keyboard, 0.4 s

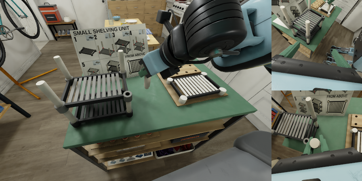R 33 207 286, -39 77 51, 80 0 61, 21. L -339 167 89, 62 66 42, 56 1 -83, 110. Base. Head -17 46. Camera 437, 0 72 69, 100 0 0

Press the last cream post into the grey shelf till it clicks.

R> a30 r9 s32 q3 x21
